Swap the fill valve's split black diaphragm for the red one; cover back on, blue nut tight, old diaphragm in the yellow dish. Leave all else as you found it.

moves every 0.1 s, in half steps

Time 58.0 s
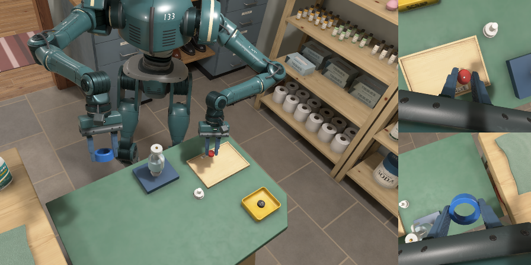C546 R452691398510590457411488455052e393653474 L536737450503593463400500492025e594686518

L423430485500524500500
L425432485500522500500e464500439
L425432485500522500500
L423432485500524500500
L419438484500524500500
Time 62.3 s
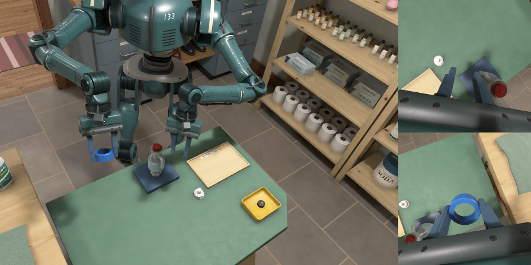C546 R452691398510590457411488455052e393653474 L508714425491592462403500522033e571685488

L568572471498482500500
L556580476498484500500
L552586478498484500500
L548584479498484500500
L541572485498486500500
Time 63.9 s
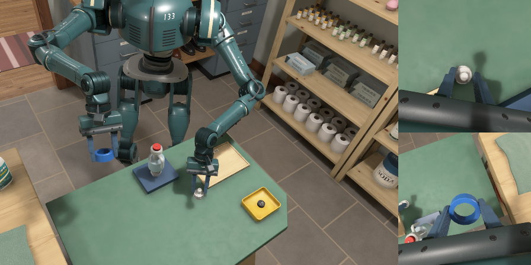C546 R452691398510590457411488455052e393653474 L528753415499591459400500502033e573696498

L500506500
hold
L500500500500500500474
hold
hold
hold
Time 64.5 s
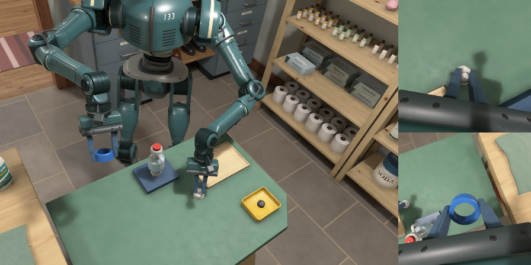C546 R452691398510590457411488455052e393653474 L528753415499591459400500502015e573696498

hold
hold
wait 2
L498476504
L495450508
L487432521500506500500
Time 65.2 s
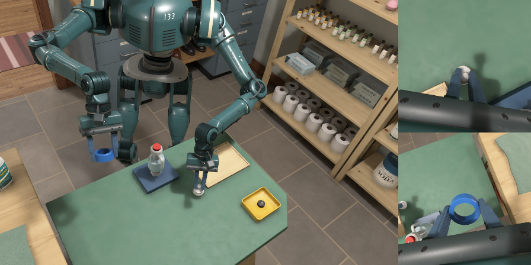C546 R452691398510590457411488455052e393653474 L527746417499591459400500503014e574695498

L475428536500510500500
L469426546500512500500
L466424550502512500500
L464424554502514500500
L464428554502514500500
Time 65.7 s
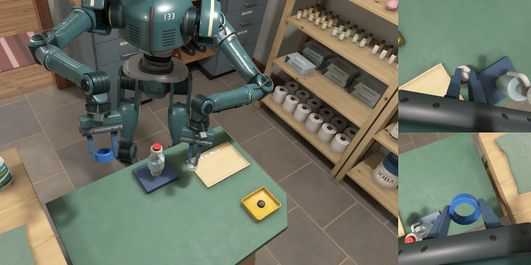C546 R452691398510590457411488455052e393653474 L518725430494591459401500515014e579689498

L464426552500514500500
L462426552500514500500
L453430549502516500500
L439440542502516500500
L424456527500516500500
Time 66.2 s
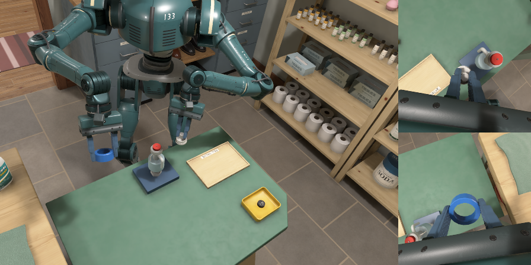C546 R452691398510590457411488455052e393653474 L504707443488591461404500529014e577684493

L413472512500516500500
L424488503502512500500
L442496498500508500500
L468500498
hold
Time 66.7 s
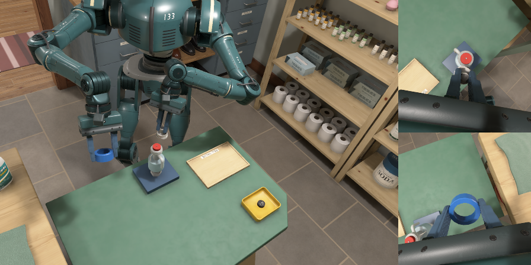C546 R452691398510590457411488455052e393653474 L489704444486591462407501536014e564684484

L500500500
hold
L498500496
L493504481
L486506465
L485510461
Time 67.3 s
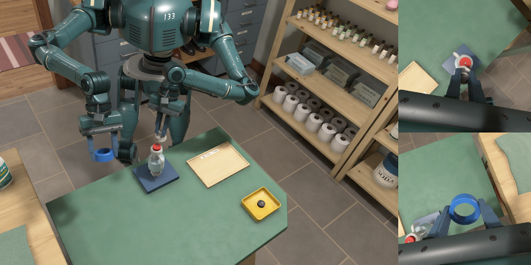C546 R452691398510590457411488455052e393653474 L488705440486591462407500536014e562684483

L486512465
L491510479
L496508494
L500510500
L500510500
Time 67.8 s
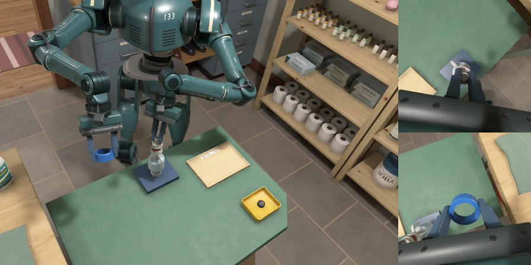C546 R452691398510590457411488455052e393653474 L486708435486591462407500536014e559684482

L500512500
L500516500
L502516500
L500514500
L500506500
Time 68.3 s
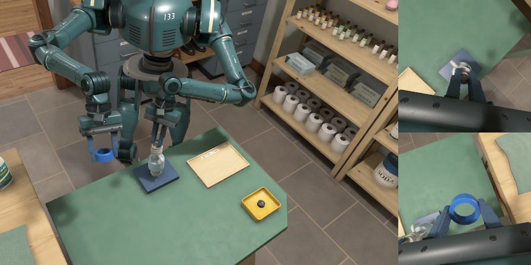C546 R452691398510590457411488455052e393653474 L486711435485591462407500536014e560686483

hold
hold
L500504500502500500519
hold
hold
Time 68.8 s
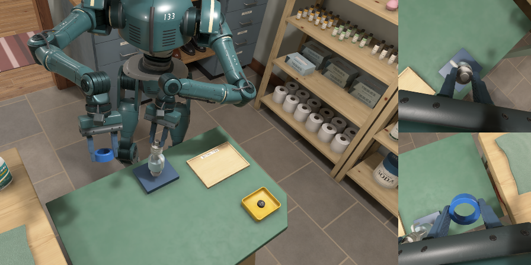C546 R452691398510590457411488455052e393653474 L486712435486592462407500536029e560686483

hold
L500498500
hold
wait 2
L504474500
L512452499500498500500
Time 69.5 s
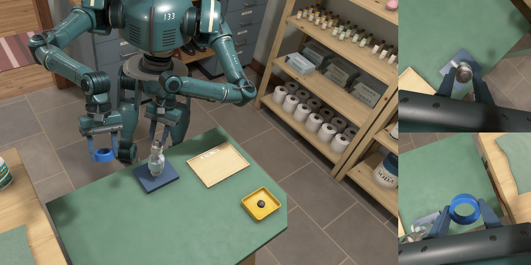C546 R452691398510590457411488455052e393653474 L486708435485591462407500536033e560685482

L540452499500490500500
R504502504502498500500 L570464499500484500500
R524512526508494505500 L594472498500478500500
R549524551516488507500 L604478497502474500500
R563532571521482509500 L606480497502474500500
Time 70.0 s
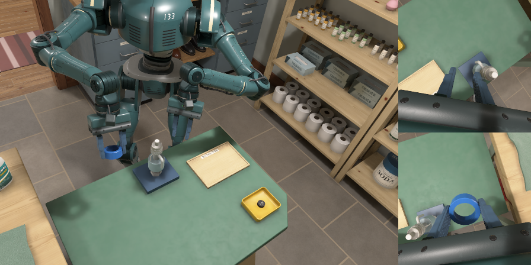C546 R459695405510593465415489448052e396653473 L509699434492592461402500518033e572680487

R571536577525480512500 L606480497502476500500
R573536579527480512500 L606480499502476498500
R573536581527480512500 L606480499502474498500
R571534581525480510500 L604480499500474500500
R569534579525480510500 L602480499500474500500
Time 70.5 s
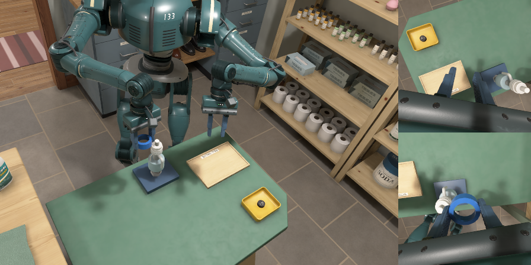C546 R479704427504599489428495431052e410656471 L538694434502592461400499494033e587675499

R560528566521484509500 L586484498502480498500
R545522551518488507500 L564488498502484498500
R524512528 L534492498
R507504509502498500500
L500500500
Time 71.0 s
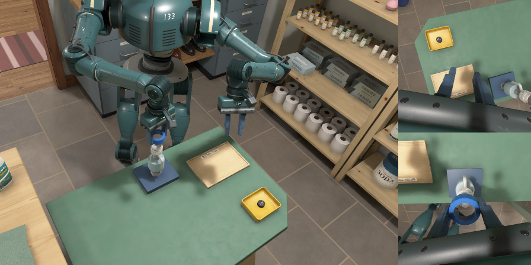C546 R487708437500600500433500426052e420658471 L549691434506592462401500485033e592672505

hold
R500502500
R500518500
R498534500
R498536498
R500530498
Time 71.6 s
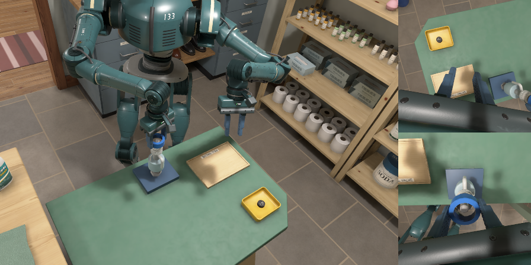C546 R486714437500600500433500426052e419661471 L549691434506592462401500485033e592672505

R500528500
R500528502
R500526500
R500524498
R500516500
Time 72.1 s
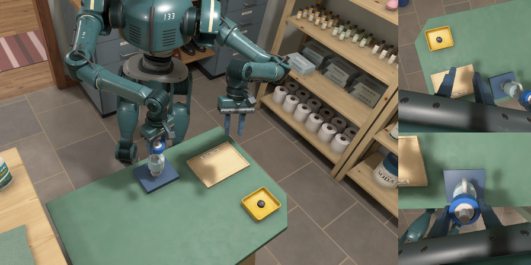C546 R486721437500600500433500426052e420664471 L549691434506592462401500485033e592672505

hold
hold
R500504500500544500500
R500504500500590500500
R500504500500608498500
